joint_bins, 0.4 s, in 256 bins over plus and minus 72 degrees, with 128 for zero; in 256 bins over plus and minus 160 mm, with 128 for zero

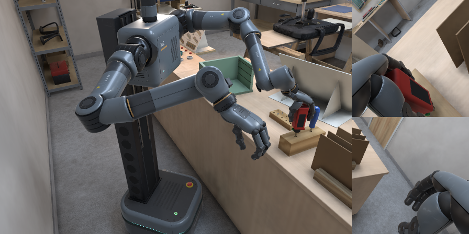R joints 1 76 6 122 49 -72 48, 552 -426 324, 12 -3 -99, 95 -27 12, 31, tips 17 23 123, 26 70 124, 6 70 124, -15 71 121. L joints 94 25 -110 76 67 -67 114, 692 28 166, -1 -1 -100, -84 -54 1, 57, tips 17 -10 124, 27 -83 125, 6 -84 124, -16 -84 121. Torso joints 686. Base. Camera 610 -1042 814, -35 77 -54, 92 38 -6

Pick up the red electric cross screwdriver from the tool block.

128 128 128 128 128 128 128 82 128 128 128 128 128 128 128 128 128 128 128 128 127 128 128 128 128 128 128 153 128 128 128 128 128 128 128 128 128 128 128 128 128 128 128 128
